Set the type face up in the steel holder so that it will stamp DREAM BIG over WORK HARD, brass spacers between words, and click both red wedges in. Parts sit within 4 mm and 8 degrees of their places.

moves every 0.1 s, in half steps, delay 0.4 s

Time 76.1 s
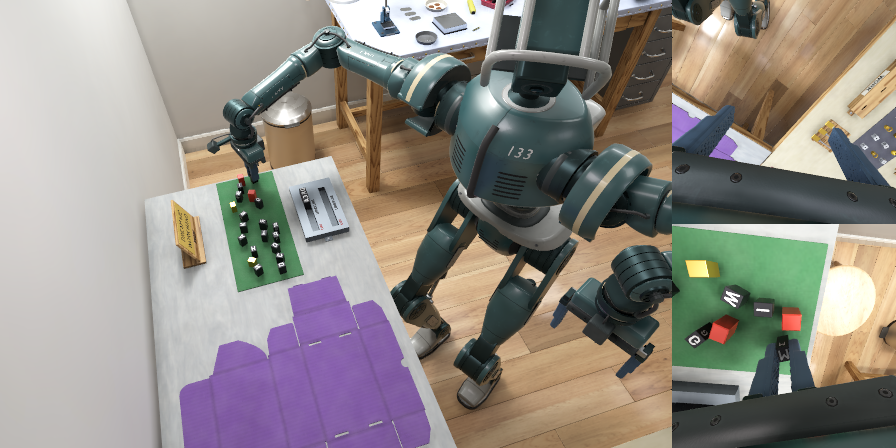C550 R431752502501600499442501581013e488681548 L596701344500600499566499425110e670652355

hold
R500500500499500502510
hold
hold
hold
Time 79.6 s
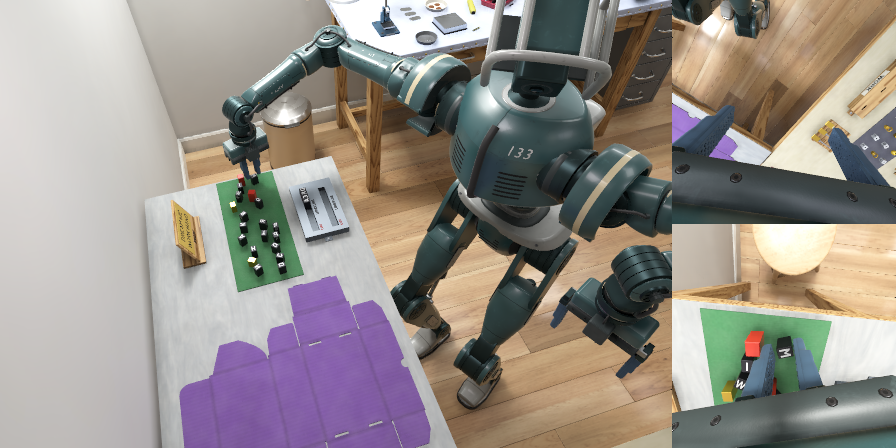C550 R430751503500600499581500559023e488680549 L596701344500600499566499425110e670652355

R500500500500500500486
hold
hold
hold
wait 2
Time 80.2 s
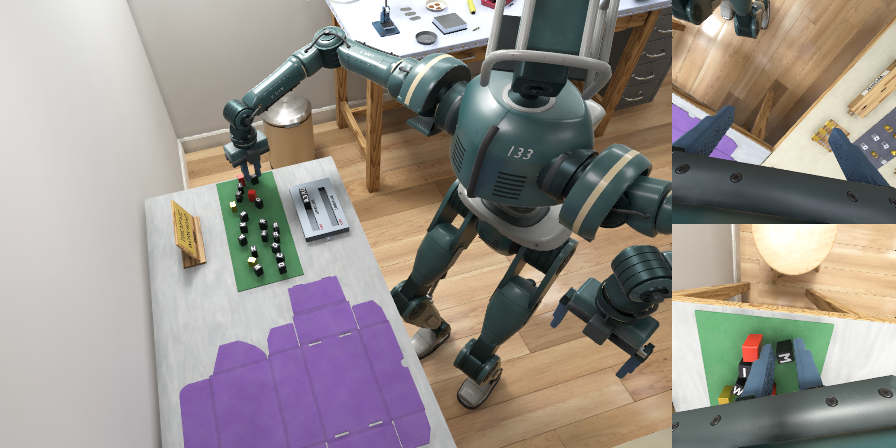C550 R430753503500600499581500559022e488681548 L596701344500600499566499425110e670652355

R500486500
R500470500
R500454500
R503446499500498500500
R506458496500490500500
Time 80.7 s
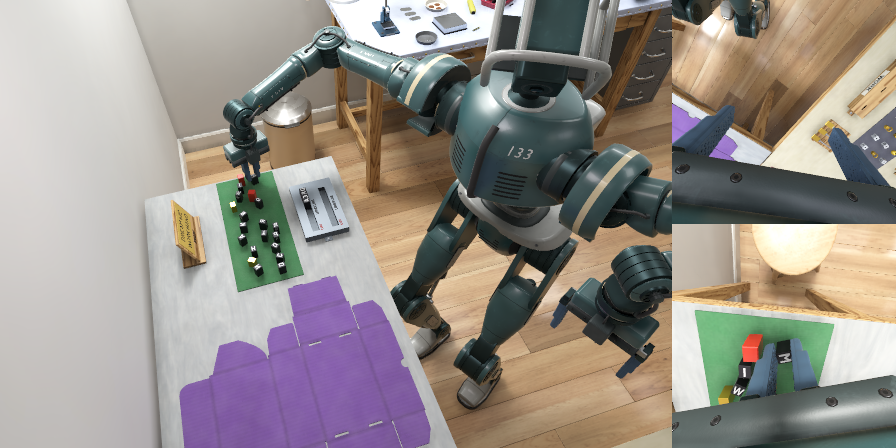C550 R430753503500600499581500559017e488681548 L596701344500600499566499425110e670652355

R512476490500478500500
R522490482501458498500
R529496477501440498500
R539500470500422500500
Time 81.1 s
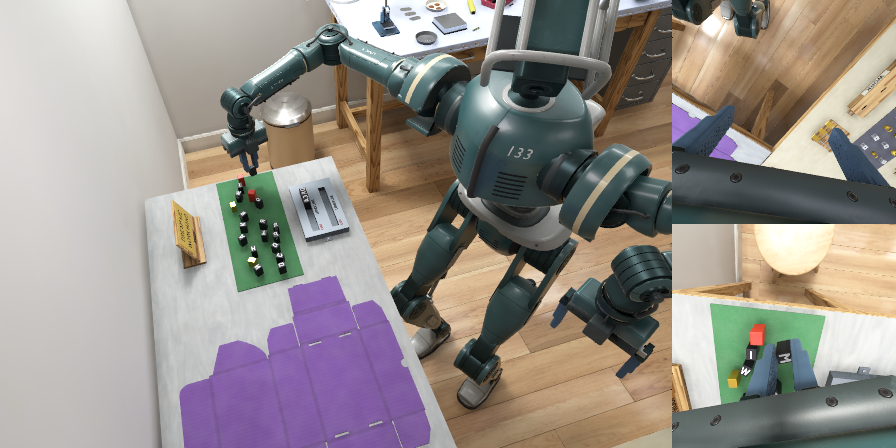C550 R430743503500600499580501560017e489679549 L596701344500600499566499425110e670652355

R545500464500412500500
R547500463500408500500
R547500463498406499500
R546500465498406499500
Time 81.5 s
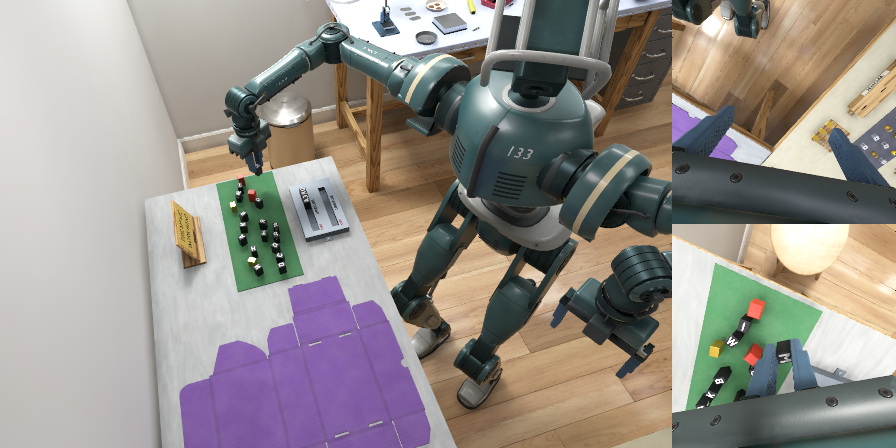C550 R436741499501600500553500585017e490679550 L596701344500600499566499425110e670652355

R546500465500406500500
R547500463500406500500
R547500463501408498500
R547500463501408498500
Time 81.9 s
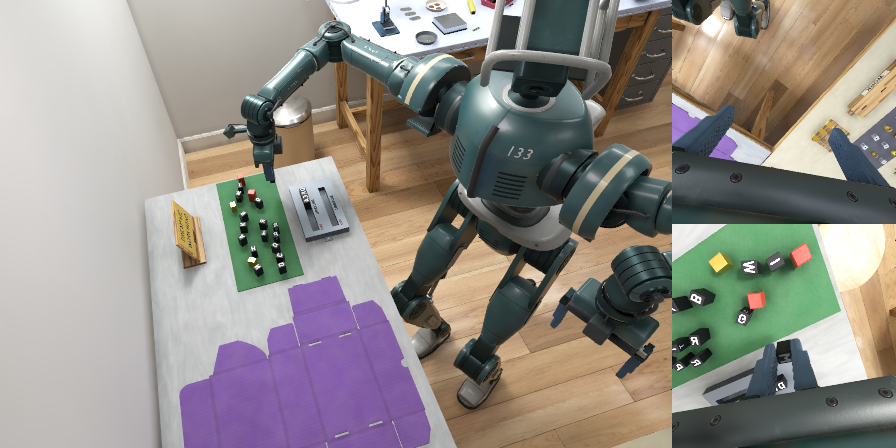C550 R446741491500600499486501599017e491678551 L596701344500600499566499425110e670652355

R547500463500408500500
R547500463498406499500
R545500464498410499500
R540500468500418500500
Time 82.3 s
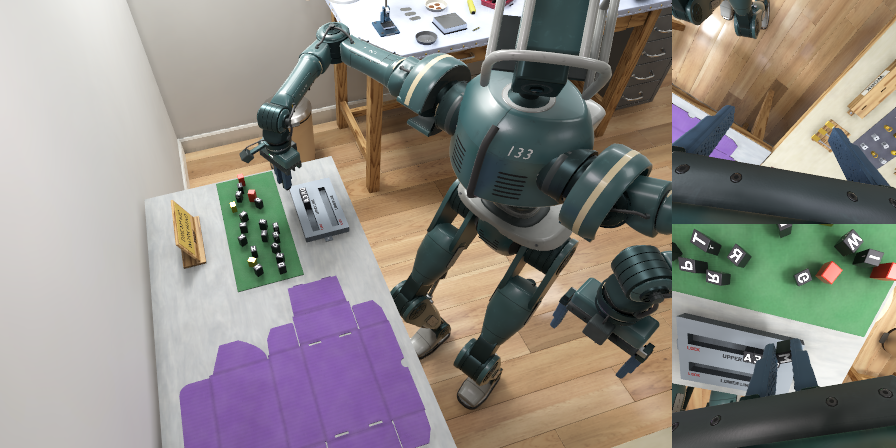C550 R456741483501600500425500566017e490679550 L596701344500600499566499425110e670652355

R532502476500434500500
R524506483500454500500
R514512489500472500500
R504528496
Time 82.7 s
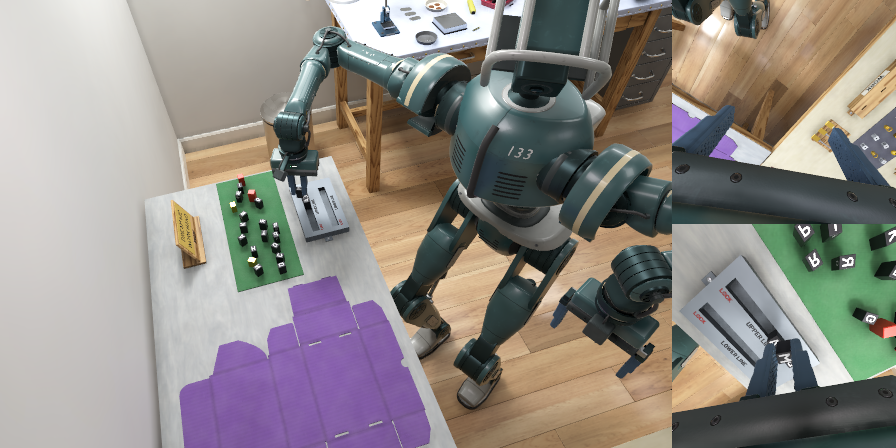C550 R467741475500600499400500502017e488680548 L596701344500600499566499425110e670652355

R501542498
R500530500500500500500
R500510500
hold
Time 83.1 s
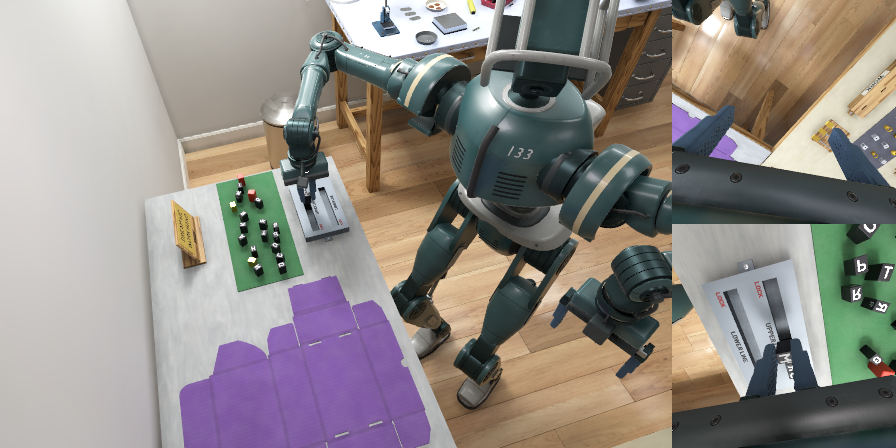C550 R471743471500600500404500471017e486682545 L596701344500600499566499425110e670652355

hold
hold
R499502502
R498506504
R498508504
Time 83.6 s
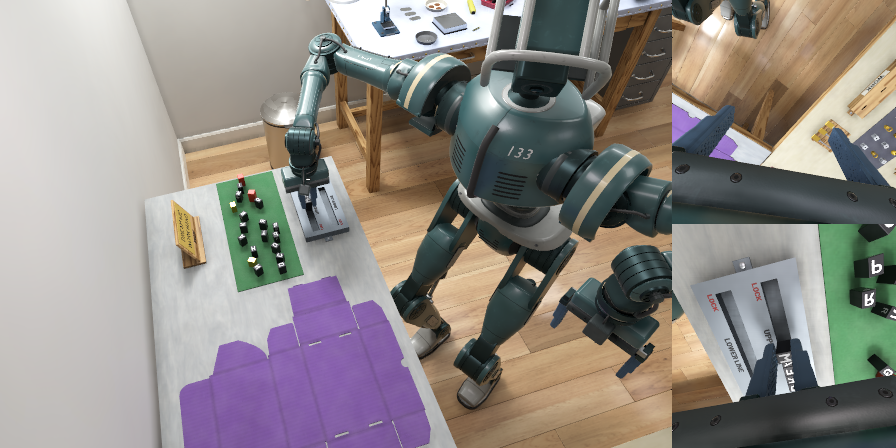C550 R471748471500600500404500471017e485683545 L596701344500600499566499425110e670652355

R499510502
R501510503
R501510503
R499510502
R499510502
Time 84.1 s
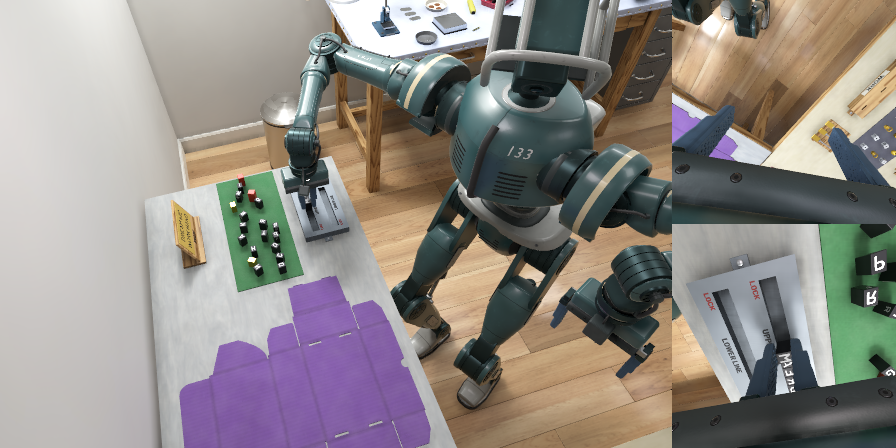C550 R471750472500600500404500471017e485683545 L596701344500600499566499425110e670652355

R499508502
hold
hold
R500500500
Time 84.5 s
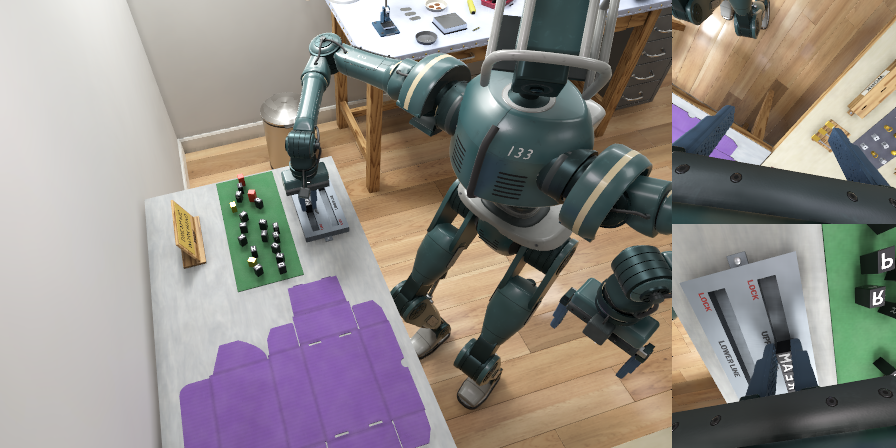C550 R471752472500600499404500471017e486684545 L596701344500600499566499425110e670652355

hold
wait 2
R500500500500500500510
R500500500500500500509
hold
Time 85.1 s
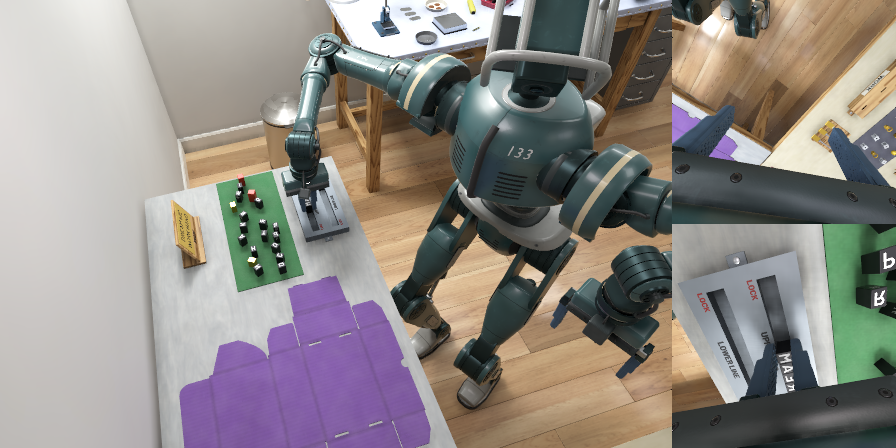C550 R471752472501600500404500471017e485684545 L596701344500600499566499425110e670652355

R500500500
hold
hold
R499478502
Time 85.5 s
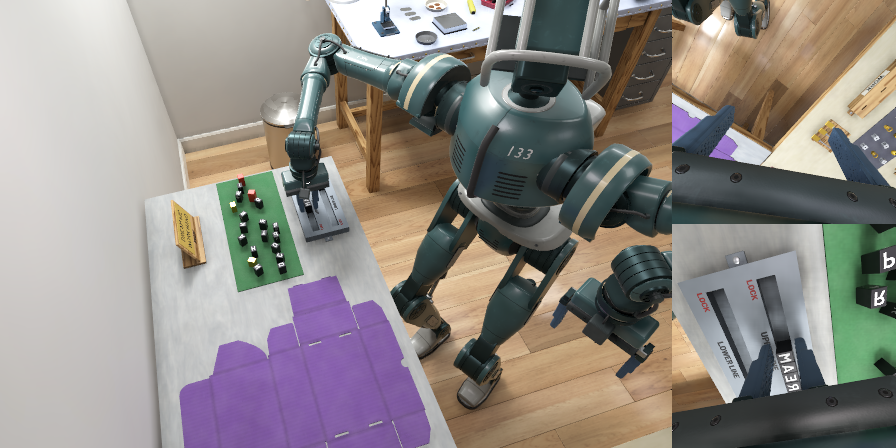C550 R471752472500600500404500471026e485684545 L596701344500600499566499425110e670652355

R497458501
R492464489500504500500
R481482475500510500500
R464494455500518500500
R449500437500526500500
R437500420500532500500
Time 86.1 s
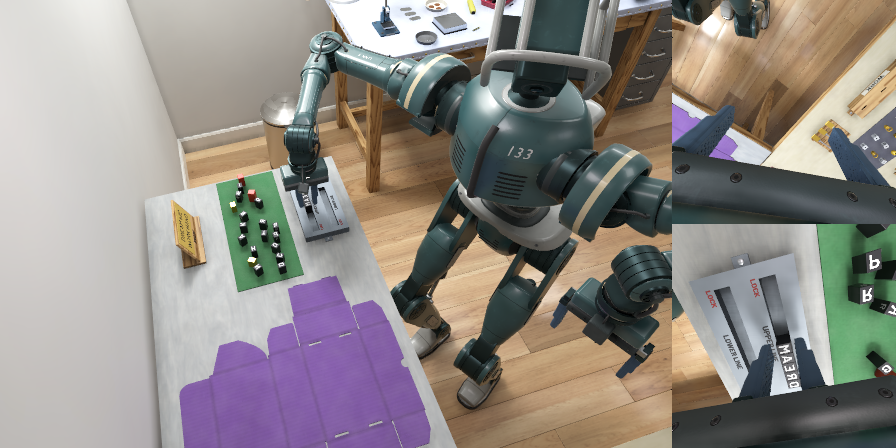C550 R470747472500600500404500472026e486683546 L596700344500600499566499425110e670652355

R427500408500536500500
R424500405500538500500
R426500406500538500500e466516392
R435500419501532503500
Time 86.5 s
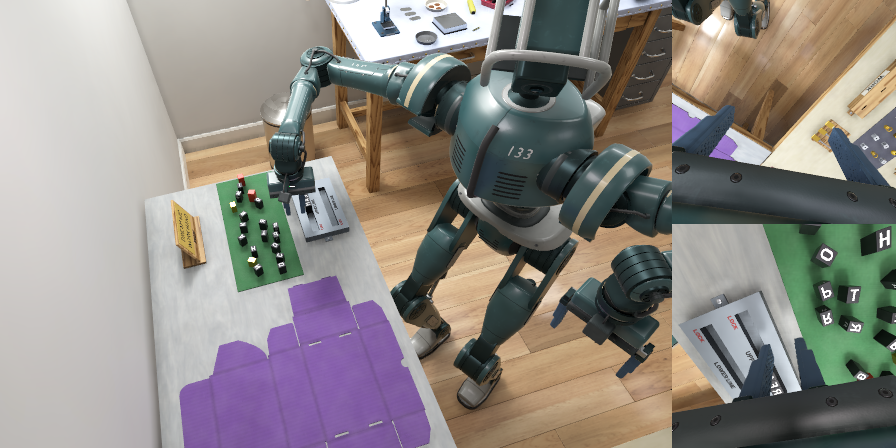C550 R461745461501600500401501487026e480688537 L596700344500600499566499425110e670652355

R444500432501528503500
R460506454499520502500
R477510473499510502500
R488508488499504502500
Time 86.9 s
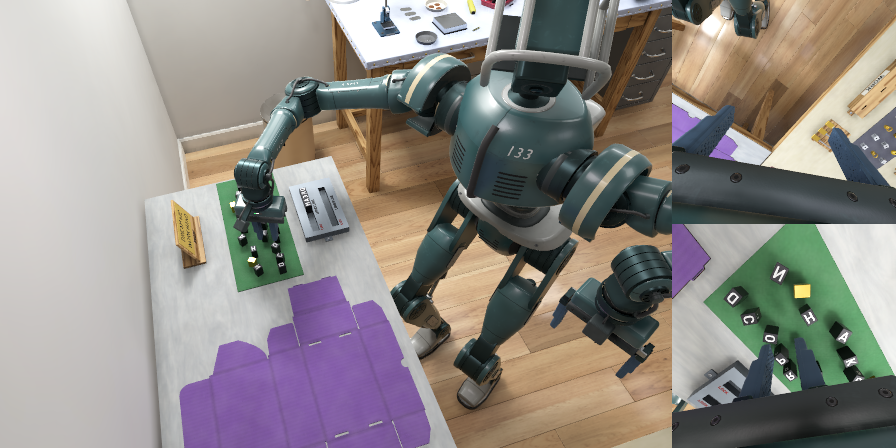C550 R446745440502600500401502515026e471694514 L596701344500600499566499425110e670652355

hold
hold
hold
R498502504500504500500
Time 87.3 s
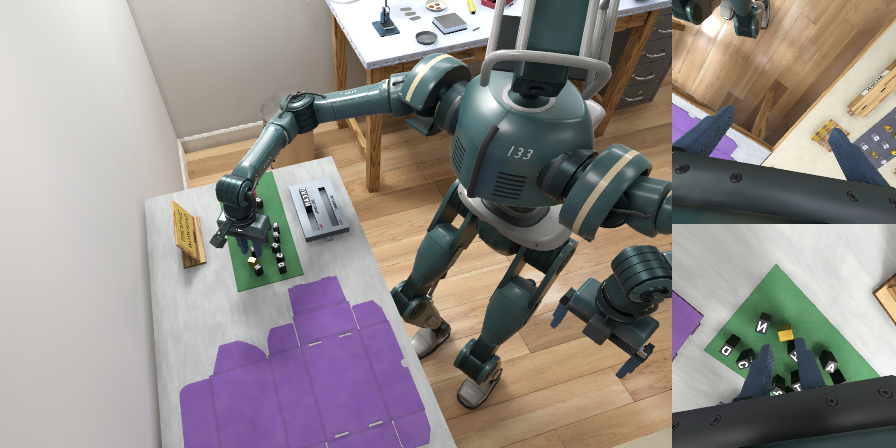C550 R439747431501600500404501527026e469695500 L596700344500600499566499425110e670652355

R497508505500506500500
R498518504
R499528502
R500530500
R500524500
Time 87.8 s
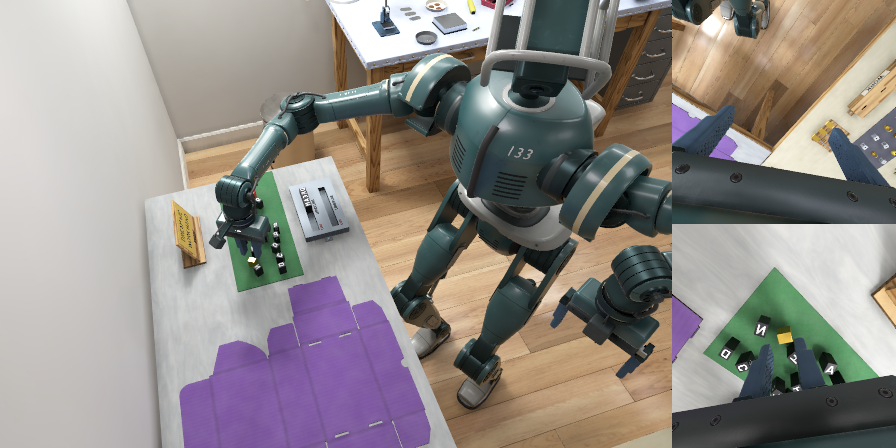C550 R438747431501600500404501529026e469695500 L596701344500600499566499425110e670652355

R500514500
R500506500
hold
hold
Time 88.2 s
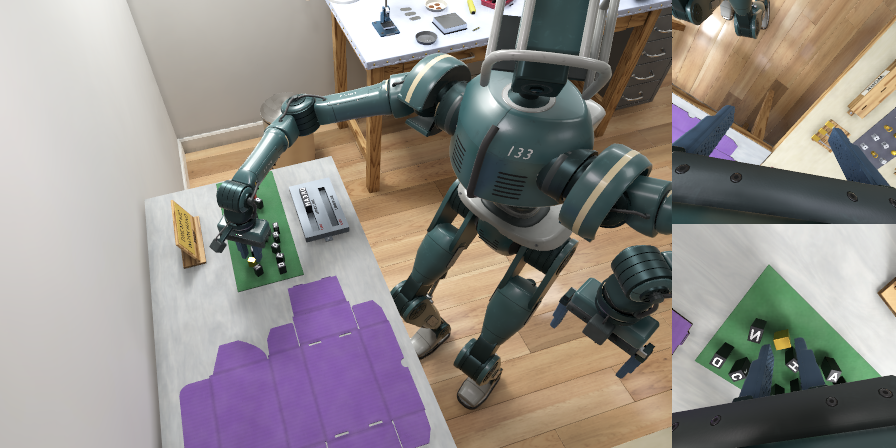C550 R438752432501600500405501530026e469697500 L596701344500600499566499425110e670652355

R500498500500500500483
hold
hold
hold
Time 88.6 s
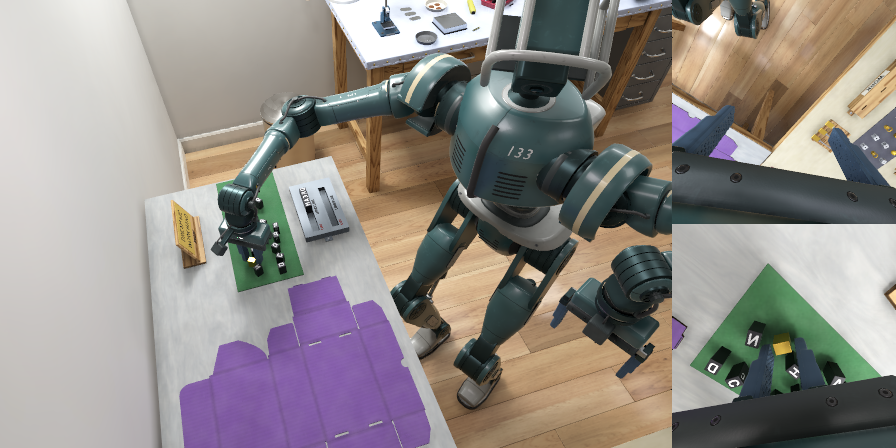C550 R438754432501600500405501530026e469698500 L596701344500600499566499425110e670652355

hold
hold
R500486500
R500470500
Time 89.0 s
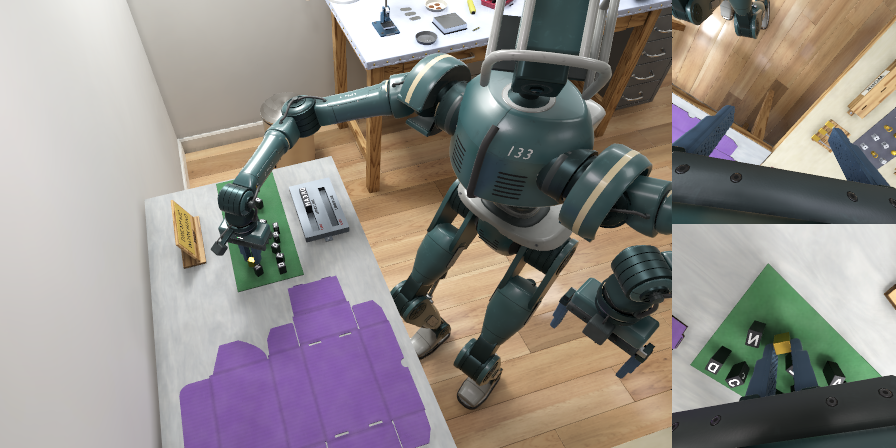C550 R438754432501600500405501530017e469698500 L596701344500600499566499425110e670652355

R500454500
R502448501500502500500
R504456504500510500500
R510474512500520500500
R517488520500538500500
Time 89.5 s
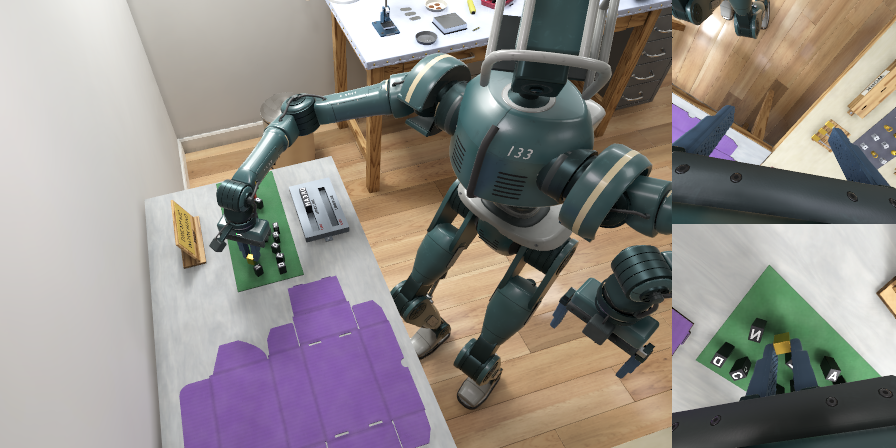C550 R438750432501600500405501530017e469697500 L596701344500600499566499425110e670652355

R527498527500556500500
R534500535500570500500
R539500539500580500500
R540500542501586498500
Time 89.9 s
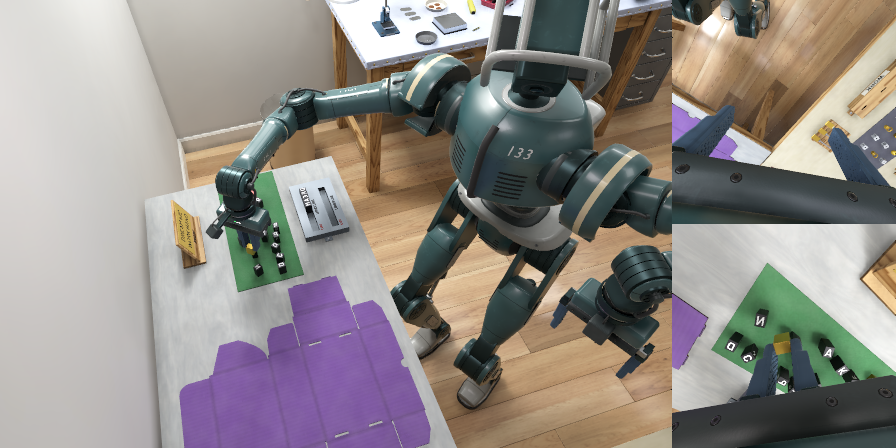C550 R439741434501600499409501541017e469694502 L596701344500600499566499425110e670652355

R540502542501586498500
R538500541500584500500
R540500542500584500500
R540500542498586499500
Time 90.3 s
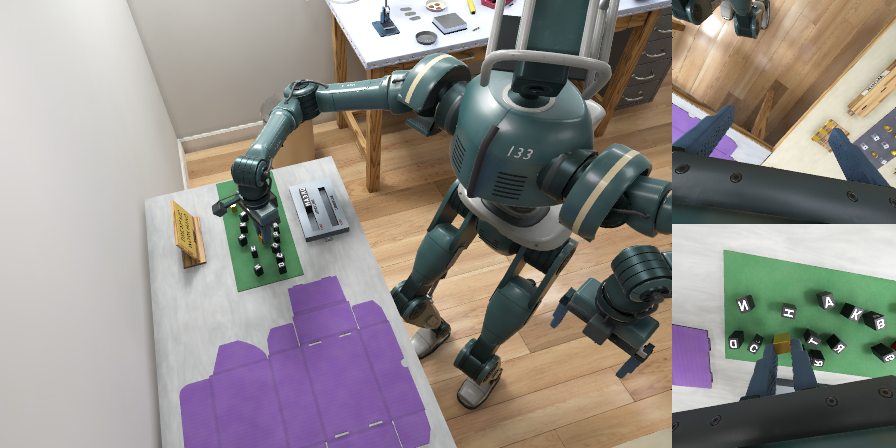C550 R447741441500600499443501582017e470694511 L596701344500600499566499425110e670652355

R538500541498586499500
R540500542501586498500
R540500540501586498500
R540500540501586498500
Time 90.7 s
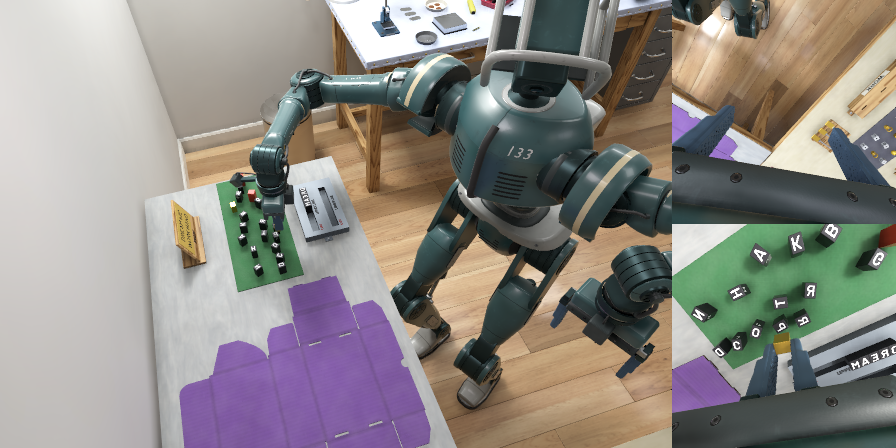C550 R456741451500600499504501600017e473694522 L596701344500600499566499425110e670652355

R538500541500584500500
R533500536500574500500
R528500529501560498500
R519504520501542498500
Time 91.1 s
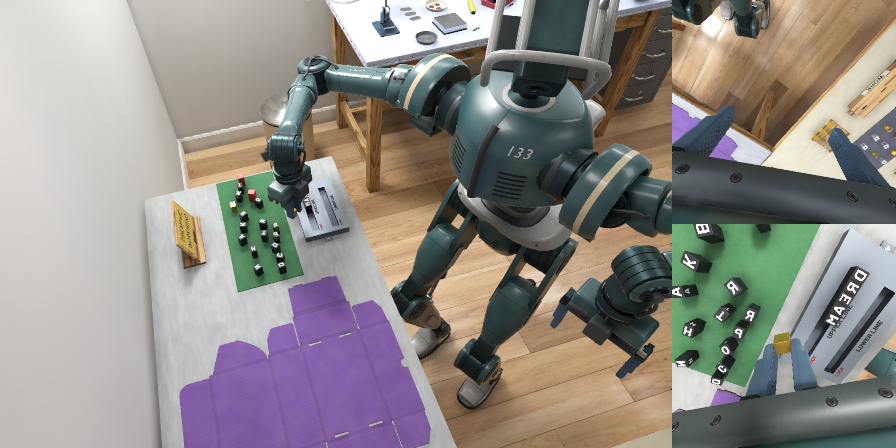C550 R464742460500600499564500577017e478691533 L596701344500600499566499425110e670652355

R512512512500526500500
R504530504
R502542501
R500532500500500500500
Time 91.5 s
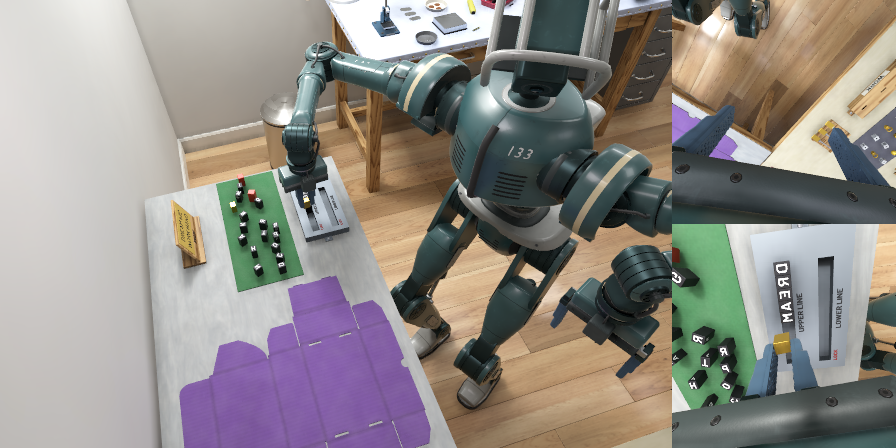C550 R471742467500600500593500536017e483687541 L596701344500600499566499425110e670652355

hold
hold
hold
hold
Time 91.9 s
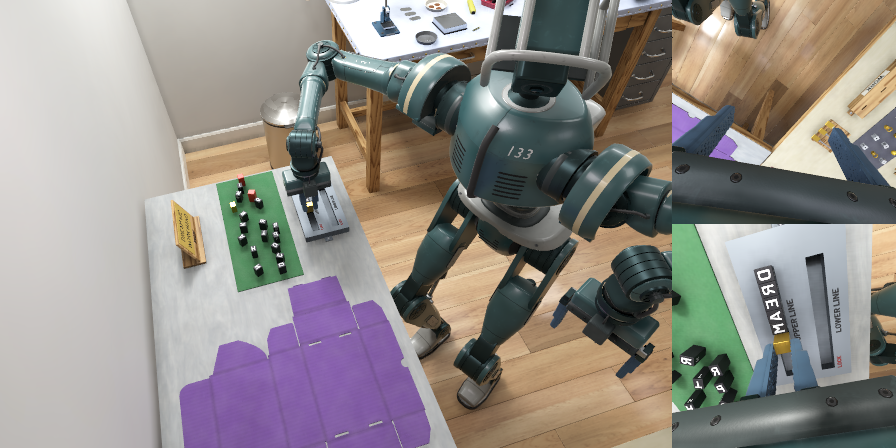C550 R472748468500600500596500529017e484687542 L596701344500600499566499425110e670652355

hold
R499502502
R497504501
R497508501
R500510500
R501510503
R499512502
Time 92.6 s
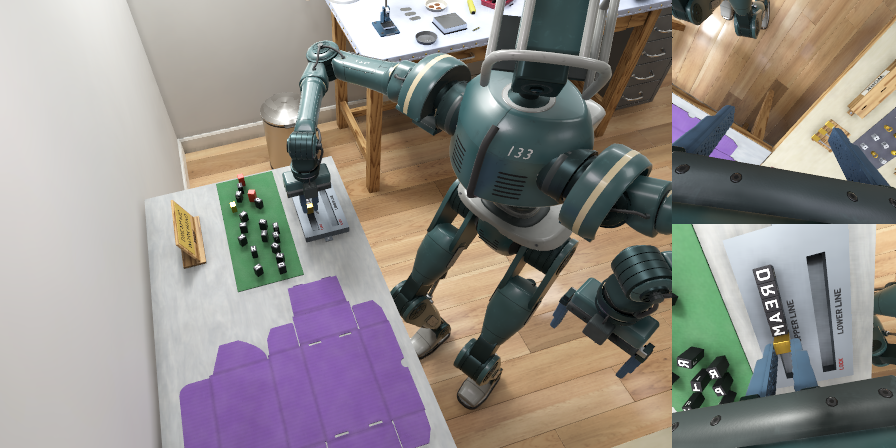C550 R472749468500600500596500529017e484687542 L596701344500600499566499425110e670652355

R499510502
R499510502
R499508502
hold
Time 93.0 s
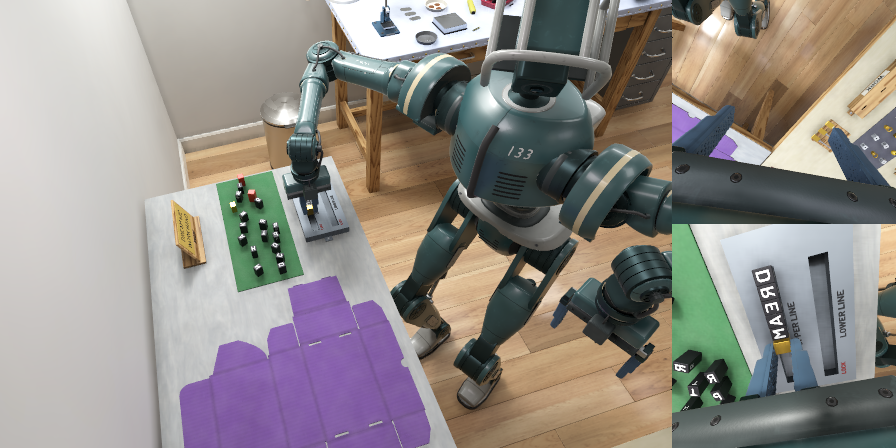C550 R472751468500600500596500529017e484687543 L596701344500600499566499425110e670652355

hold
R499502502500500500510
R499502502500500500509
hold
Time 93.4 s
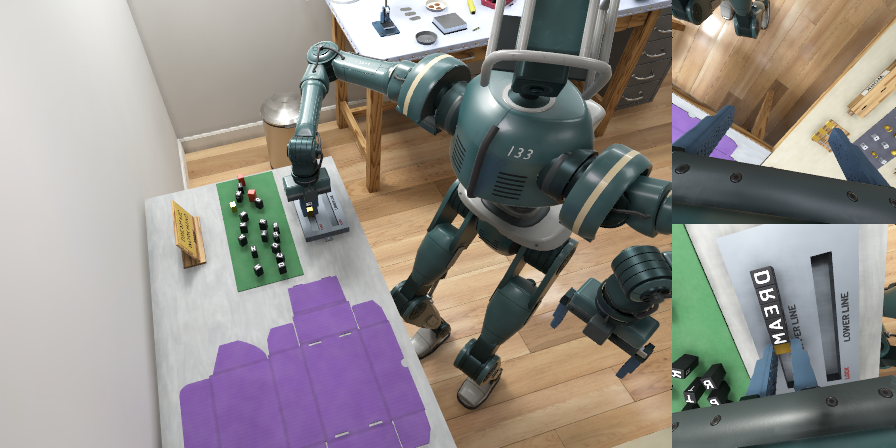C550 R472753469500600499596500529017e484688543 L596701344500600499566499425110e670652355

hold
hold
hold
R500472500
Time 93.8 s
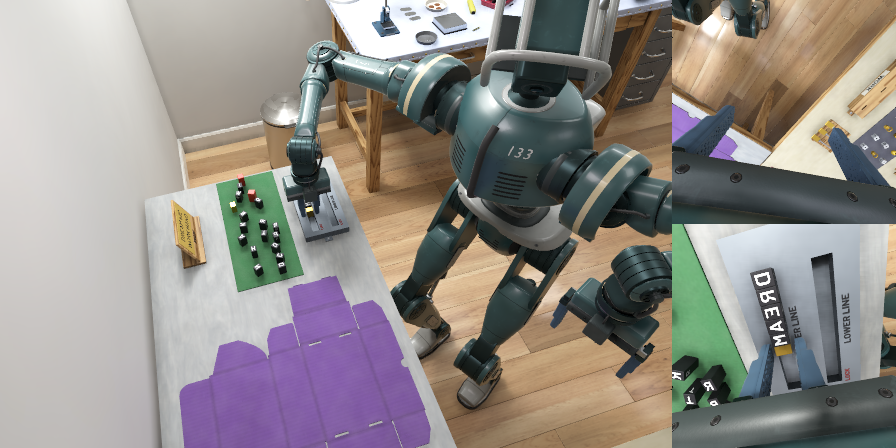C550 R472753469500600499596500529026e484688543 L596701344500600499566499425110e670652355

R498450499
R489458499500496500500
R473482500500490500500
R451494500500482500500
R432500498500474500500
R412500497500468500500e482508473
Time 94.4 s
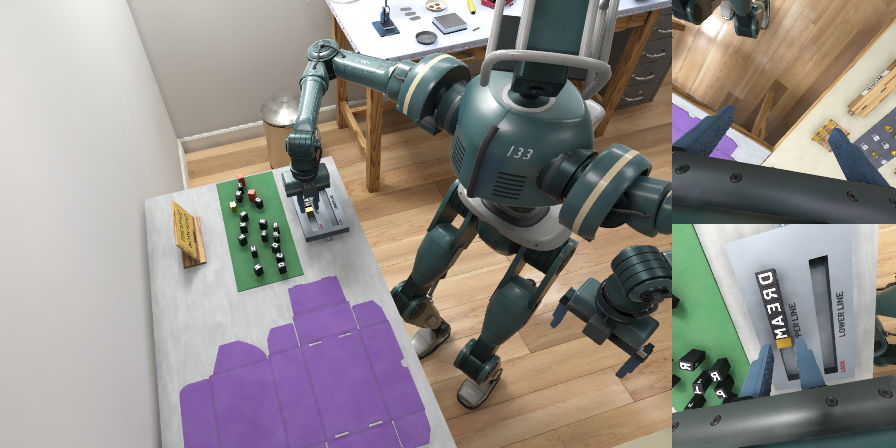C550 R472748469500600499596500529026e484686543 L596701344500600499566499425110e670652355

R401500498500464500500
R394500497500460500500
R396500498502460501500
R407500499501466503500
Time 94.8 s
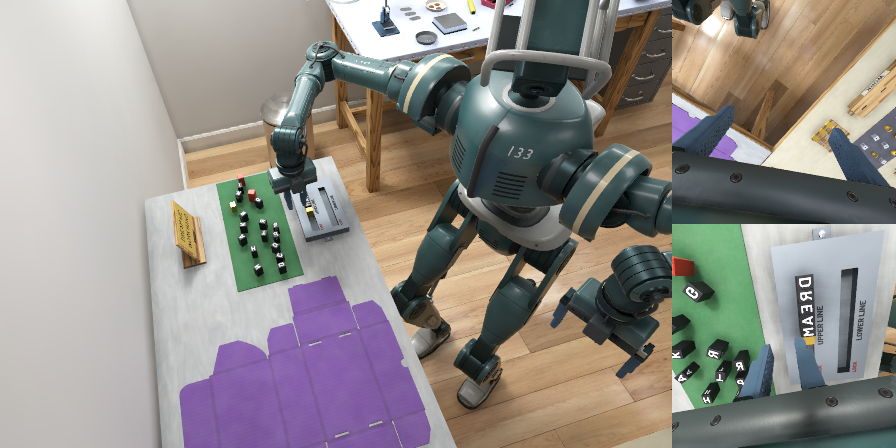C550 R462745469501600499591500541026e483687541 L596701344500600499566499425110e670652355

R425502499499472502500
R449506499499480502500
R469508500501488503500
R487506500
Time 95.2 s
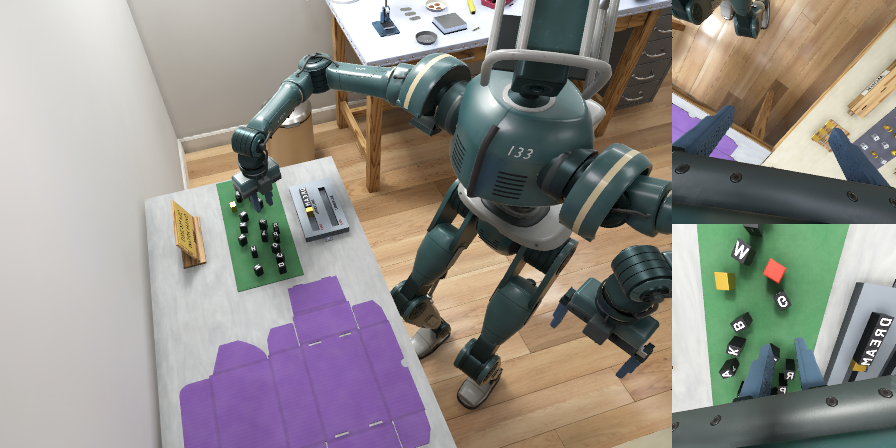C550 R439745468502600500576499565026e478691533 L596701344500600499566499425110e670652355

hold
R500500500500500500500
hold
hold
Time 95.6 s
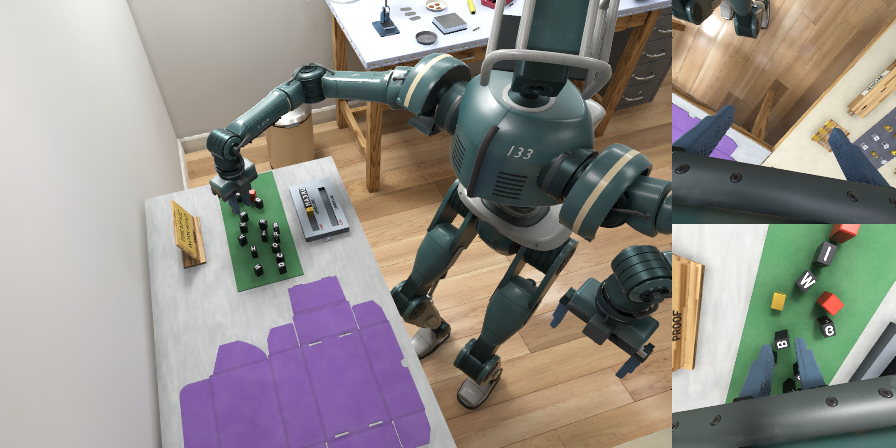C550 R427746468501600500564500576026e475693526 L596701344500600499566499425110e670652355

R501512498
R501524498
R500530500
R498530499
R500520500
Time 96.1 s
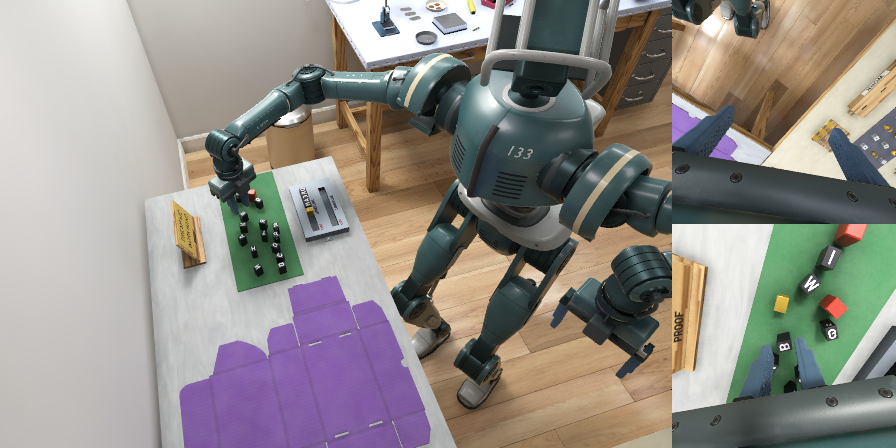C550 R427747468501600500564500577026e475693526 L596701344500600499566499425110e670652355

hold
hold
hold
R500500500500500500483
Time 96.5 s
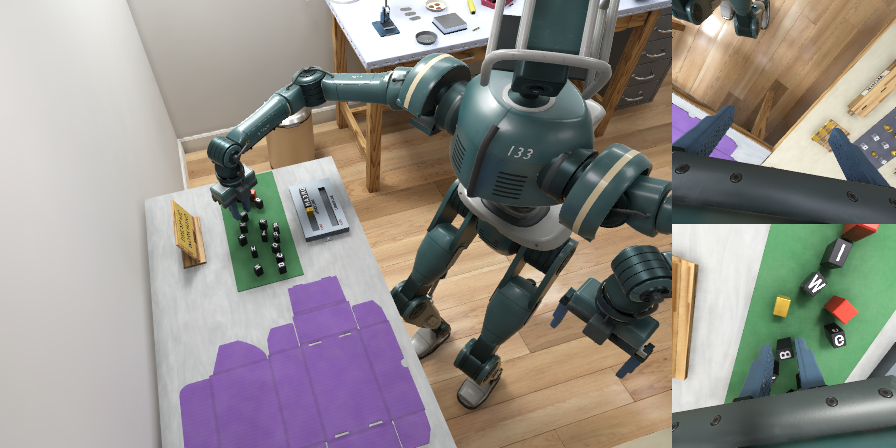C550 R427752468501600500564500577026e475695525 L596701344500600499566499425110e670652355

hold
hold
hold
hold
hold
